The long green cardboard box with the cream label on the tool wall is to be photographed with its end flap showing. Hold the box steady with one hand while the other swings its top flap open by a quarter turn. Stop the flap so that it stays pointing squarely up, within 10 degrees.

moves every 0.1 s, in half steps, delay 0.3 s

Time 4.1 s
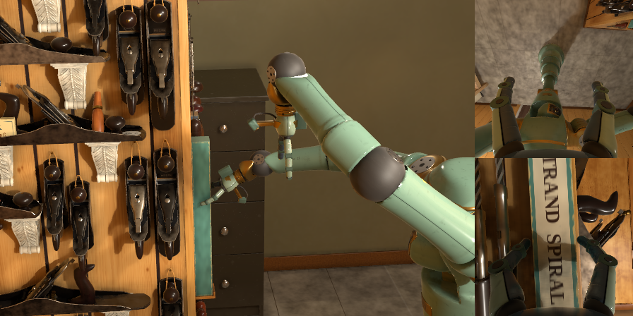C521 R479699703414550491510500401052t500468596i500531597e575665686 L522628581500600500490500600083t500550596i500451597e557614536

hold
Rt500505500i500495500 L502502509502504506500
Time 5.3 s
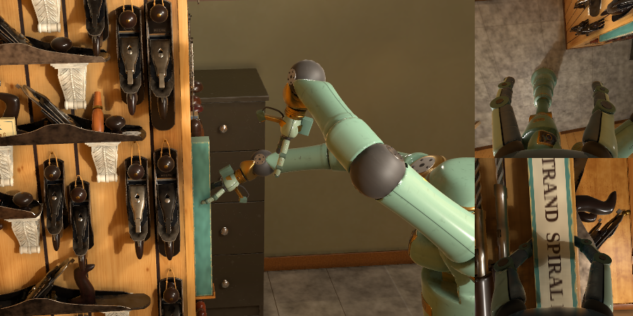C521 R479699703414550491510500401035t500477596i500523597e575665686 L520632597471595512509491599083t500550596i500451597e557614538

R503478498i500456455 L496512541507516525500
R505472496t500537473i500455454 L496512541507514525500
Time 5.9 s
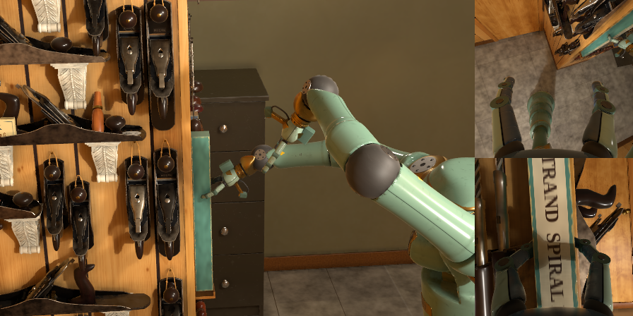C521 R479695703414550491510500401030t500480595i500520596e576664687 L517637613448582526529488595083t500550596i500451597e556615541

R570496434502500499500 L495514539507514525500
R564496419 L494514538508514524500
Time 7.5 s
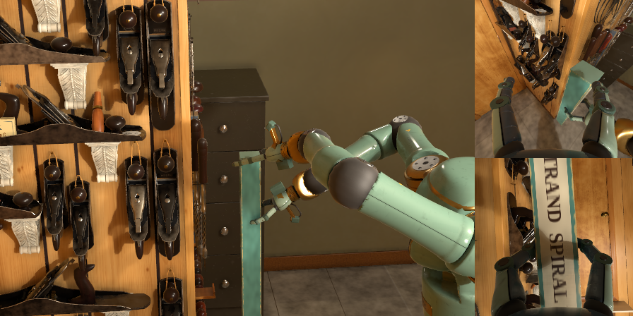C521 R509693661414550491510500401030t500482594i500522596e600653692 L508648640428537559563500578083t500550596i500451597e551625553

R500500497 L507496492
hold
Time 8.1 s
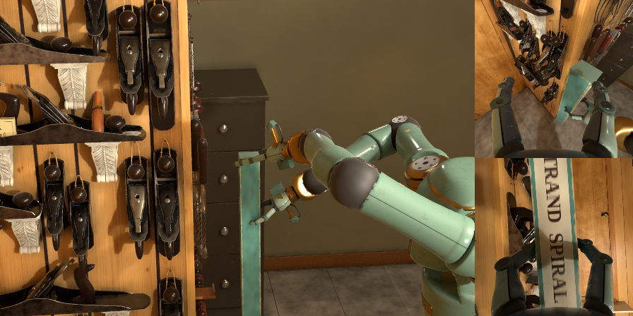C521 R509693661414550491510500401030t500482594i500522596e600653692 L508647640428537558563500578083t500550596i500451597e551625552

L483534518
L495512519500500500500
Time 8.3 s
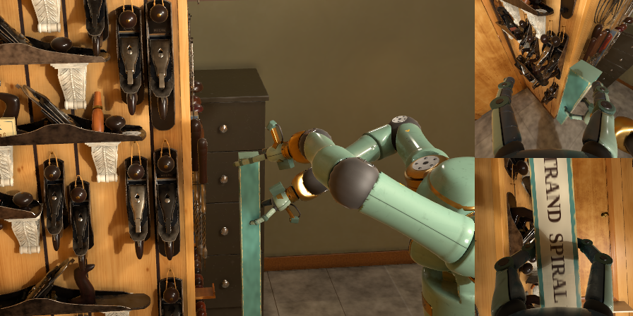C521 R509693661414550491510500401030t500482594i500522596e600653692 L508648640428537558563500578083t500550596i500451597e551625552

L503496513
L504486505
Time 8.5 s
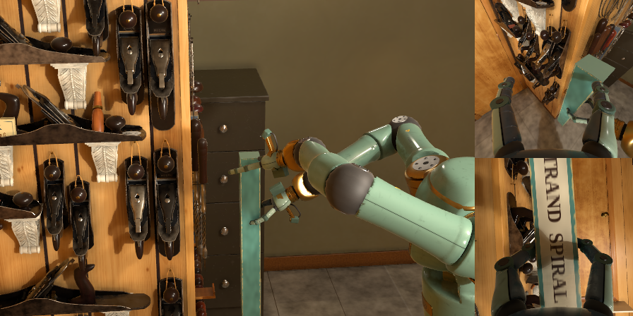C521 R508693661414550491510500401030t500482594i500522596e600653692 L505654642428537558563500578083t500550596i500451597e549629555

L502482503
L501480504
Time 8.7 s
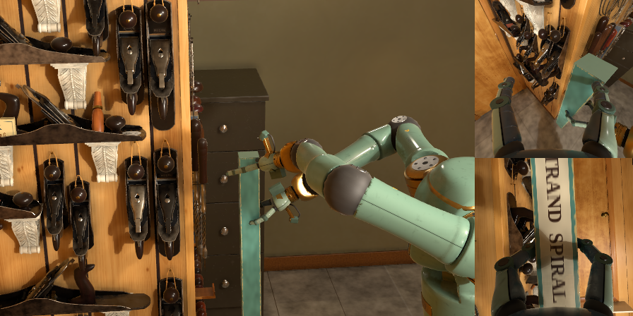C521 R508693661414550491510500401030t500482594i500522596e600653692 L504655645428538558563500578083t500549596i500451597e549630557

L498478504
L495478504
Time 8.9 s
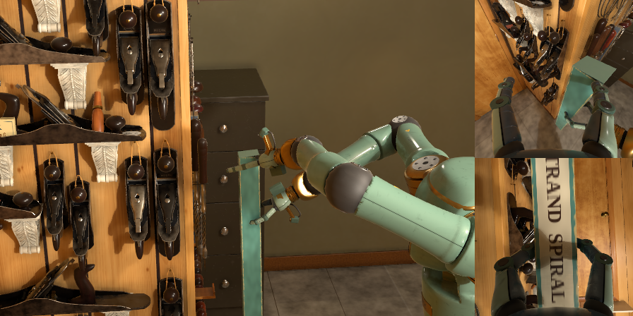C521 R509693661414550491510500401030t500481594i500522595e600653692 L504652645428538558563500578083t500549597i500451597e550630559

L493480500
L492480496
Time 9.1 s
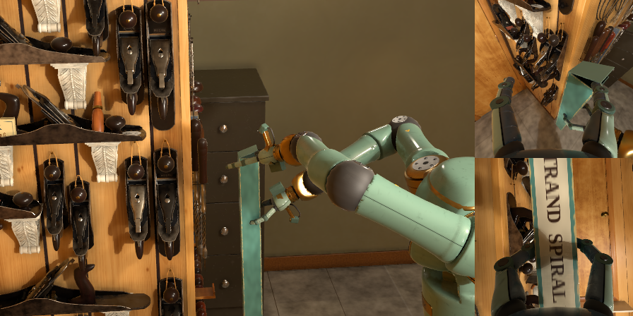C521 R509693661414550491510500401030t500481594i500522595e600653692 L504651646428538558563500578083t500549597i500451597e550629559

L488482494
L485484494
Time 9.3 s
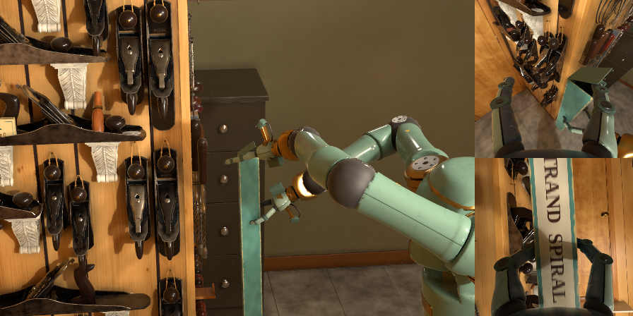C521 R509693661414550491510500401030t500481594i500522595e600653692 L503649647428537558563500578083t500549596i500451597e551629560

L486486495
L485490494
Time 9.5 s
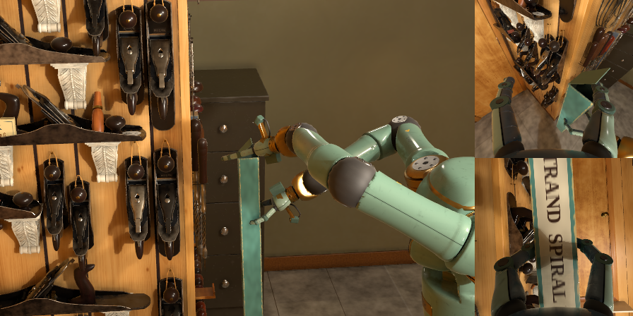C521 R509693661414550491510500401030t500481594i500522595e600653692 L501647647428537558563500578083t500549596i500451597e551628560

L482492493
L484494495
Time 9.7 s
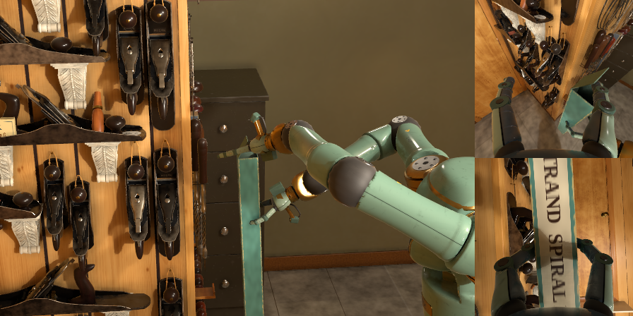C521 R509693661414550491510500401030t500481594i500522595e600653692 L499645646428537558563500578083t500549596i500451597e551628561

L489496496
L495498496
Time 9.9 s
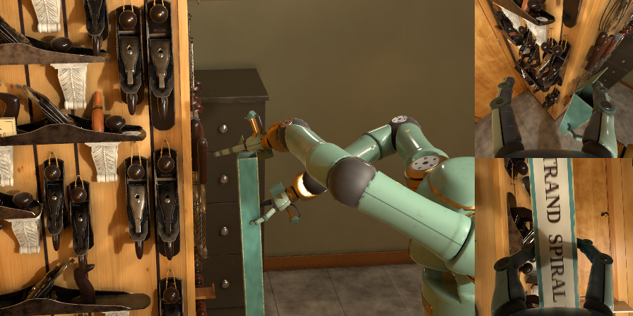C521 R509693661414550491510500401030t500481594i500522595e600653692 L497644646428538558563500578083t500550596i500451597e551628561

L502498496
L508498497
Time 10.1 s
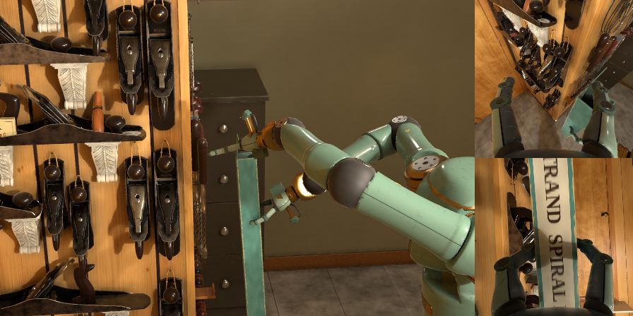C521 R508693661414550491510500401030t500481594i500522595e600653692 L495644646428537558563500578083t500550596i500451597e551629562

L510498497
L513498497
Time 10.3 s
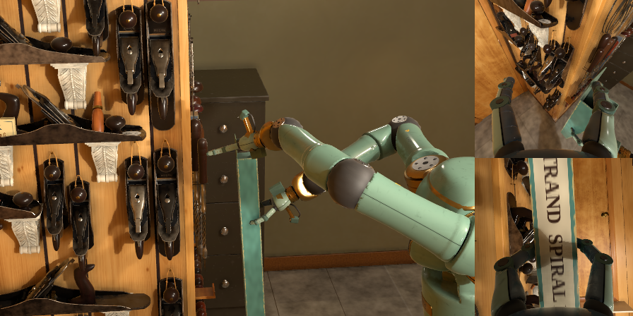C521 R508693661414550491510500401030t500481594i500522595e600653692 L494644646428537558563500578083t500550596i500451597e551630562

L512498496
L514498492
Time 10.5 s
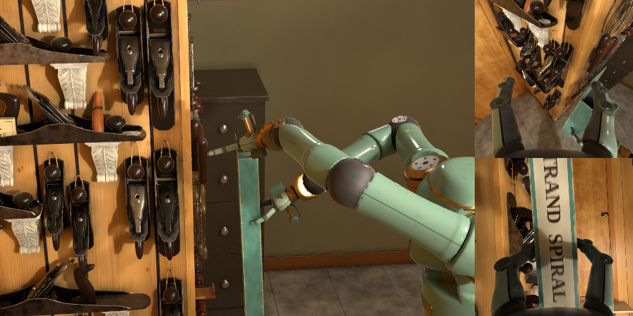C521 R509693661414550491510500401030t500481594i500522595e600653692 L495644646428537558563500578083t500550596i500451597e551630562

L528494471
L542490453
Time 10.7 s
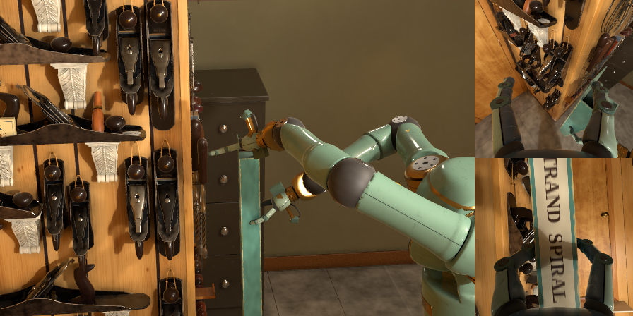C521 R509693661414550491510500401030t500481594i500522595e600653692 L496644646428537558563500578083t500550596i500451597e551629562

L532492463
L513496485
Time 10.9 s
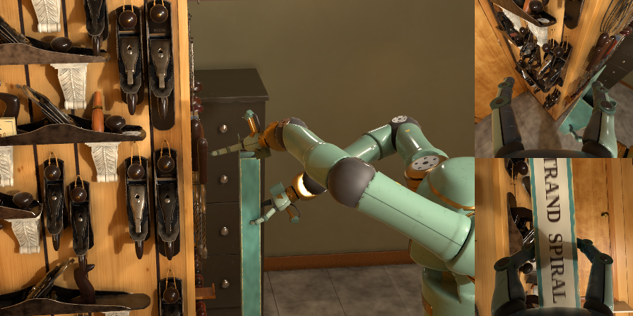C521 R509693661414550491510500401030t500481594i500522595e600653692 L497644645428537558563501578083t500550596i500451597e551629561

hold
hold
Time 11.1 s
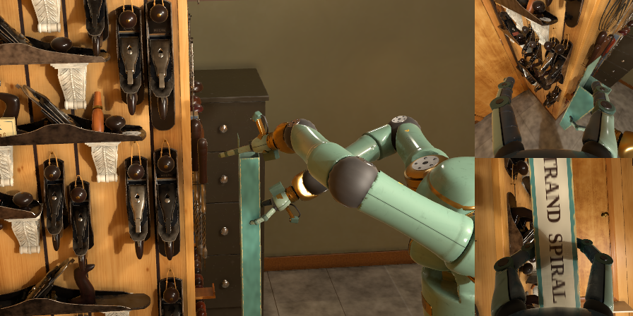C521 R509693661414550491510500401030t500481594i500522595e600653692 L501643640428537558563500578083t500550596i500451597e551626554

hold
hold
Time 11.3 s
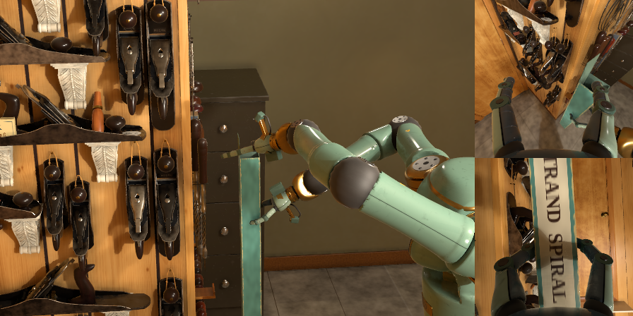C521 R509693661414550491510500401030t500481594i500522595e600653692 L502643639428537558563500578083t500550596i500451597e551625553

R493496520 L521480481
R481498547 L540462470e515466471
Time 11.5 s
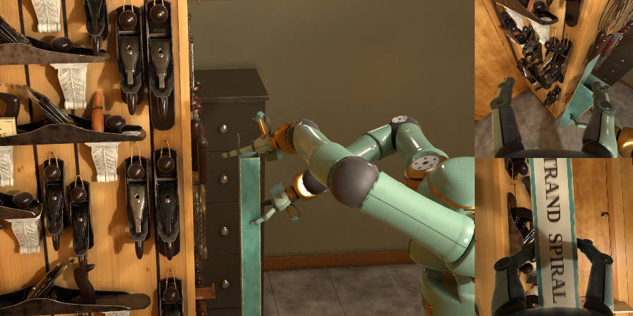C521 R508693661414550491510500401030t500481594i500522595e600653692 L502643639428537558563501578083t500550596i500451597e551625553

R472498569 L557448459
R465498582 L563440451
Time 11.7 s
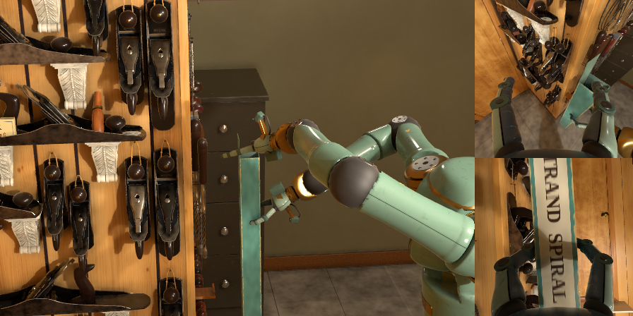C521 R508693662414550491511500401030t500481594i500522595e600653692 L502642639428538558563500578083t500550596i500451597e551625553

R462498582 L553448457
R461498578 L538464471
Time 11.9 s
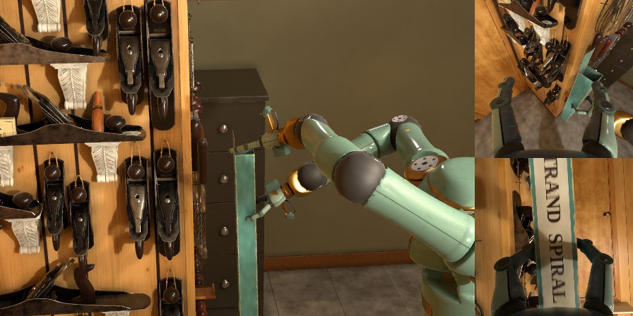C521 R505693668414551491511500401030t500481594i500522595e600653692 L507637635428537558563500578083t500550596i500451597e552621549

R457498576 L522478483
R453498577
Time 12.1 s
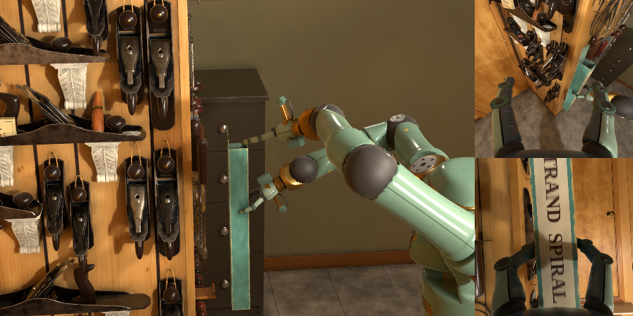C521 R501693678414550491511500401030t500481594i500522595e598653692 L514631630428537558563500578083t500550596i500451597e555616543

R450498566 L505498496
R451496551
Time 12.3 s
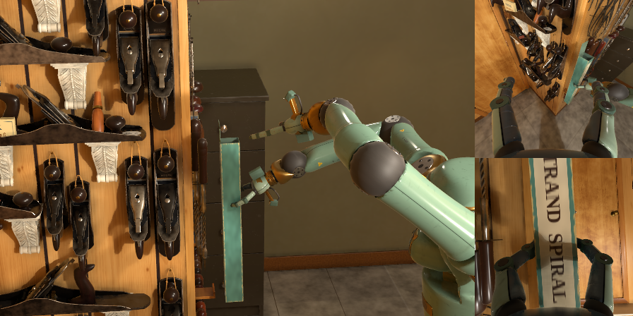C521 R496693687414550491510500401030t500481594i500522595e595653692 L517628627428537558563500578083t500550596i500451597e557614540

R456496534
R462498516501500502500
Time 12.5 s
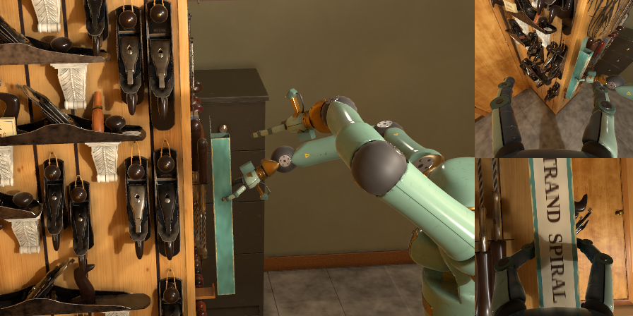C521 R490693696414550491510500401030t500481594i500522595e590656691 L517627627428537558563501578083t500550596i500451597e558613539

R472502503e459512483
R484506499
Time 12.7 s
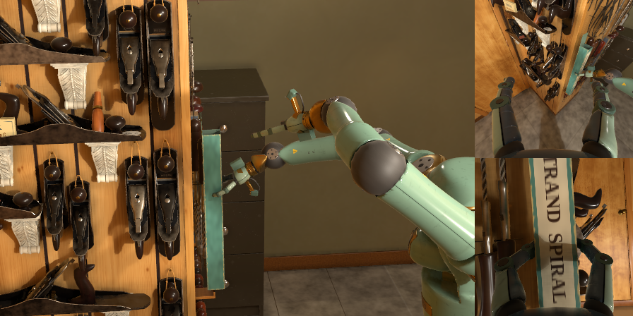C521 R485693701414550491511500401030t500481594i500522595e584660690 L517627627428538558563500578083t500550596i500451597e558613539

R495510496
R502518496
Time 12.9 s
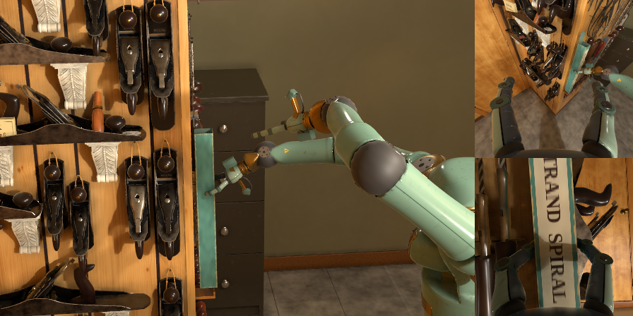C521 R480694703414550491511500401030t500481594i500522595e579663688 L517627627428537558563500578083t500550596i500451597e558613539

R503518498
R503514498
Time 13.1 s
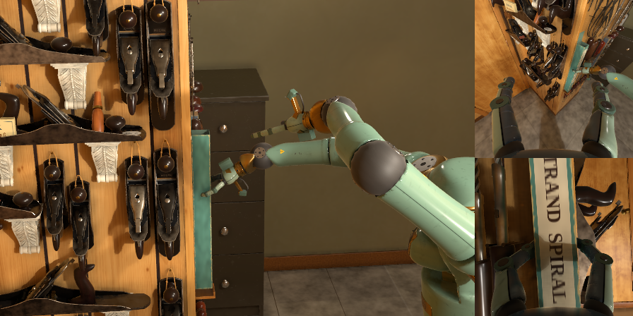C521 R479695703414550491511500401030t500481594i500522595e576663687 L517627627428537558563500578083t500550596i500451597e558613539

R505508496
R505502496
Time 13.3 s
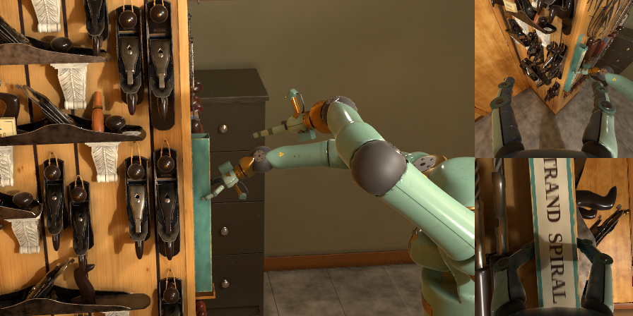C521 R479697703414550491511500401030t500481594i500522595e575664686 L517627627428537558563500578083t500550596i500451597e558613539

hold
hold
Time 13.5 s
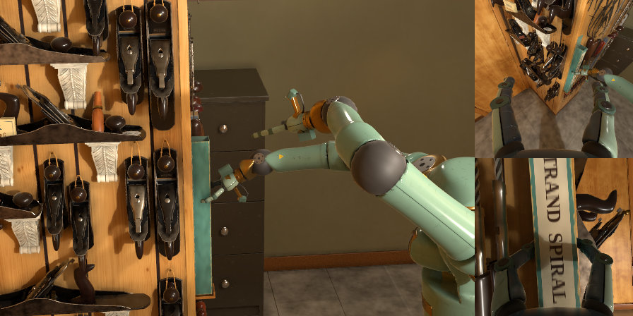C521 R479699703414550491511500401030t500481594i500522595e575665686 L517627627428537558563500578083t500550596i500451597e558613539

hold
hold
hold
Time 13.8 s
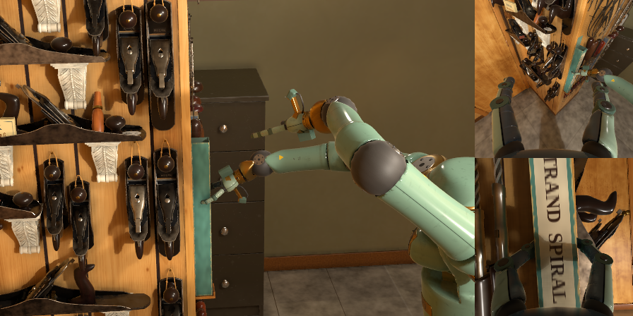C521 R479699703414550491511500401030t500481594i500522595e575665686 L517627627428537558563500578083t500550596i500451597e558613539

R505494496
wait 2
Rt500534479i500455456
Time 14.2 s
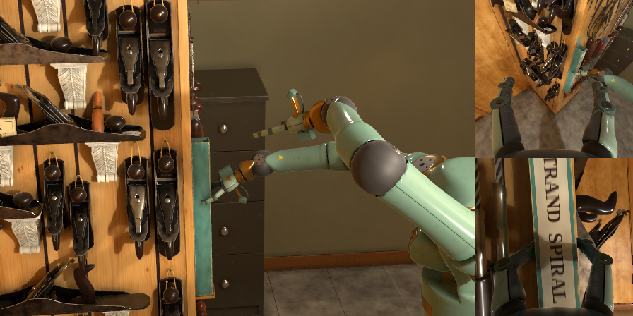C521 R479699703414550491511500401030t500481594i500522595e575665686 L517627627428537558563500578083t500550596i500451597e558613539

Rt500519493i500466482 L503498498
Rt500499500i500494499
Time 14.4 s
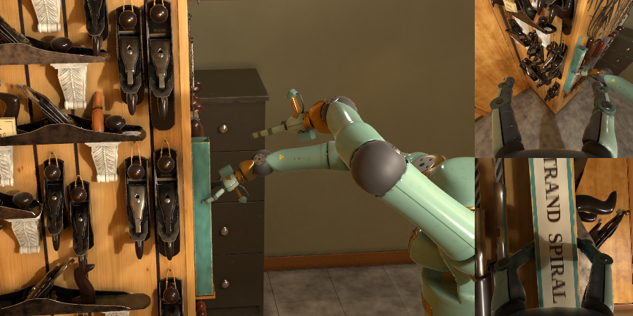C521 R479699703414550491511500401030t500481594i500522595e575665686 L517627627428537558563500578083t500550596i500451597e558613539

Rt500498500i500502501
Rt500497499i500505500
Rt500493500i500510500
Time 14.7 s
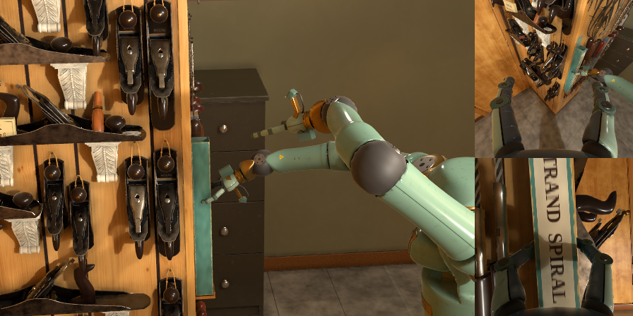C521 R479699703414550491511500401030t500481594i500522595e575665686 L517627627428537558563500578083t500550596i500451597e558613539

Rt500490501i500510500
Rt500493502i500505501
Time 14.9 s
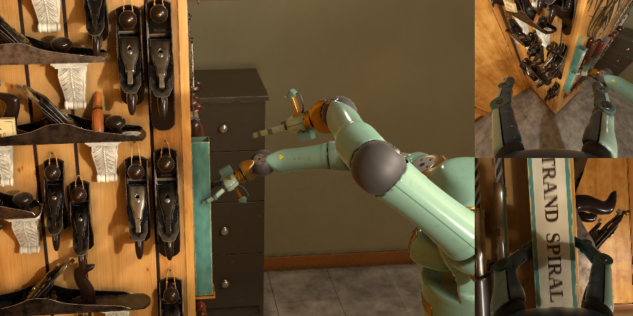C521 R479699703414550491511500401034t500477595i500522596e575665686 L517627627428537558563500578083t500550596i500451597e558613539

R503498498
hold
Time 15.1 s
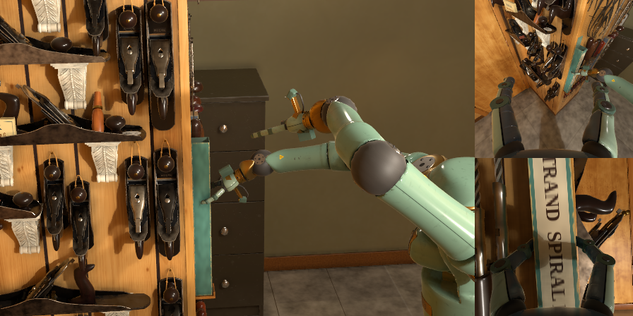C521 R479699703414550491511500401040t500475594i500526596e575665686 L517627627428537558563500578083t500550596i500451597e558613539

hold
R515496496
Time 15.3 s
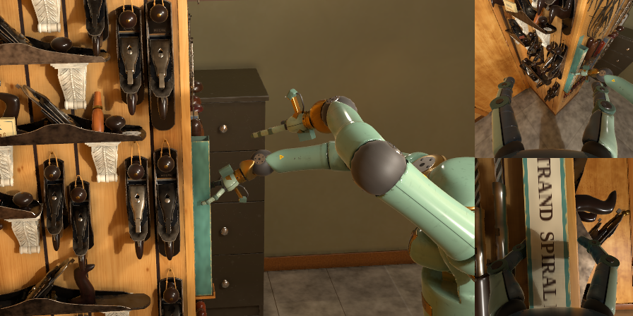C521 R479699703414550491511500401053t500469596i500532596e575665686 L517627627428537558563500578083t500550596i500451597e558613539

R532494496
R556488500
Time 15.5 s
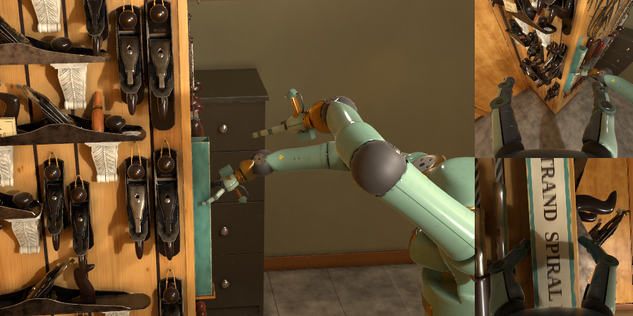C521 R479699703414550491511500401053t500468596i500532597e575665686 L517627627428537558563500578083t500550596i500451597e558613539

R578478506
R590470506
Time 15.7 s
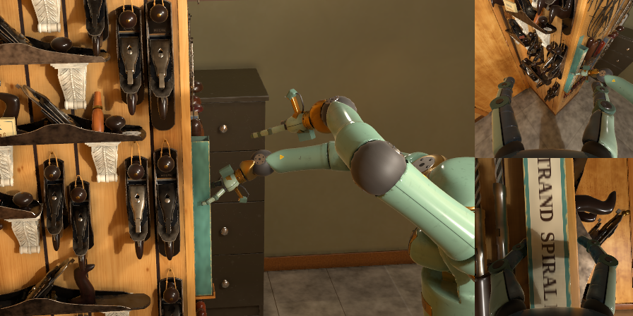C521 R480699703414550491510500401052t500468596i500532597e576665687 L517627627428537558563500578083t500550596i500451597e558613539

R595464505
R579466505
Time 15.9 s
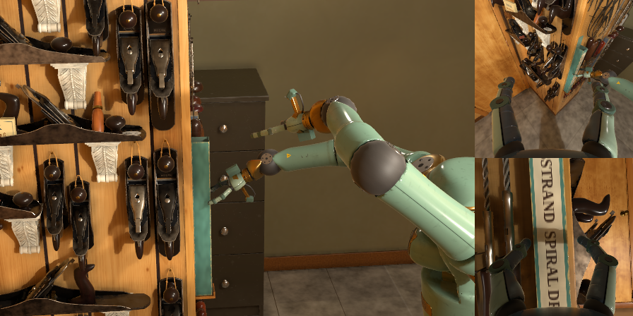C521 R485698703414550491510500401052t500468596i500531597e582662689 L517627627428537558563500578083t500550596i500451597e558613539

R555474503
R528486501
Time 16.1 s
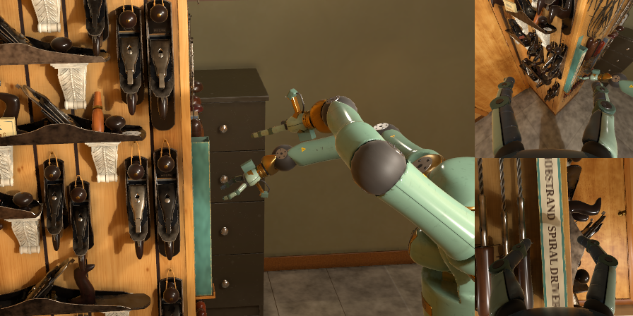C521 R495695704414550491510500401052t500468596i500531597e591656691 L517627627428537558563500578083t500550596i500451597e558613539

R512494499
hold
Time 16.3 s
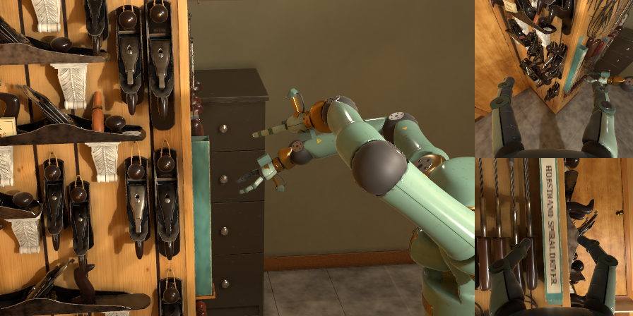C521 R504691705414550491510500401052t500468596i500531597e599650692 L517627627428537558563500578083t500550596i500451597e558613539

hold
hold
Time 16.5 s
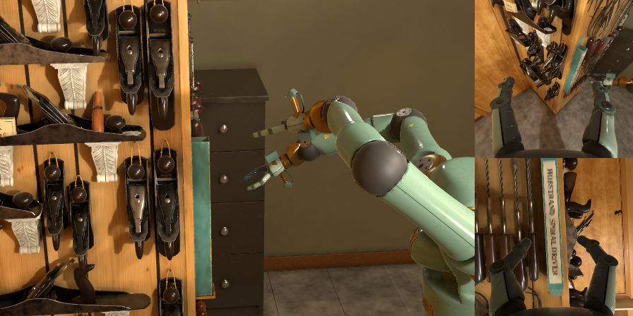C521 R507690705414550491510500401052t500468596i500531597e602648692 L517627627428537558563500578083t500550596i500451597e558613539

hold
hold
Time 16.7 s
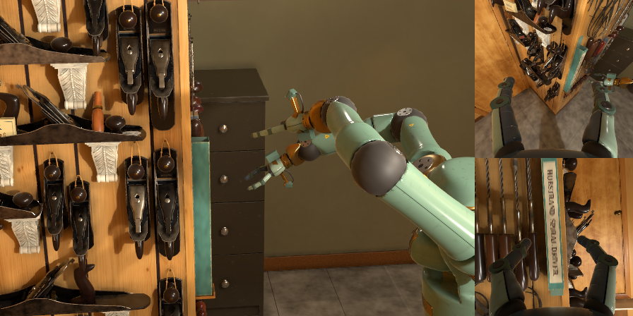C521 R508690705414550491510500401052t500468596i500531597e603648692 L517627627428538558563500578083t500550596i500451597e558613539

hold
hold
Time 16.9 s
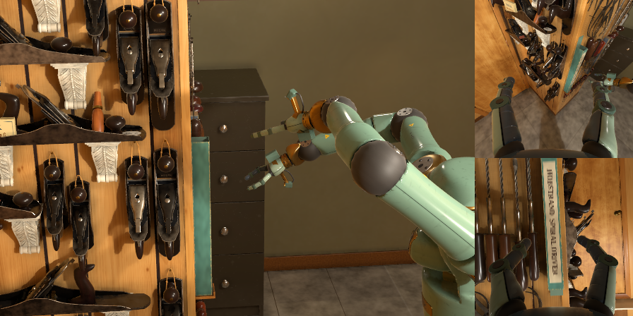C521 R508690705414550491511500401052t500468596i500531597e603648692 L517627627428537558563500578083t500550596i500451597e558613539

hold
hold
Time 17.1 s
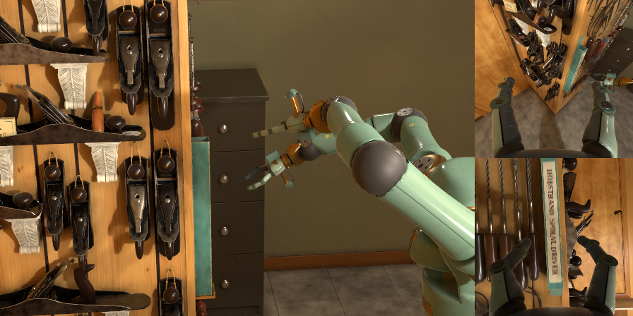C521 R508690705414550491511500401052t500468596i500531597e603648692 L517627627428537558563500578083t500550596i500451597e558613539

hold
hold
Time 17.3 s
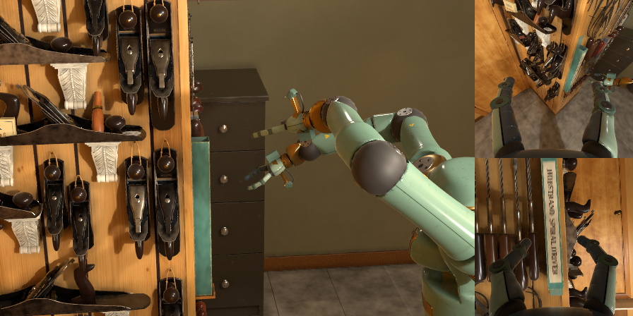C521 R508690705414550491511500401052t500468596i500531597e603648692 L517627627428537558563500578083t500550596i500451597e558613539

hold
hold
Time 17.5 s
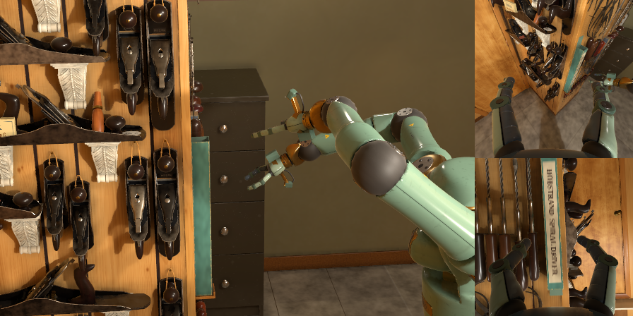C521 R508690705414550491511500401052t500468596i500531597e603648692 L517627627428537558563500578083t500550596i500451597e558613539

hold
hold
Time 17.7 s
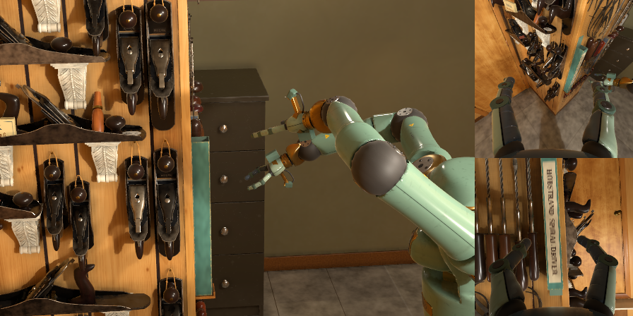C521 R508690705414550491511500401052t500468596i500531597e603648692 L517627627428537558563500578083t500550596i500451597e558613539

hold
hold
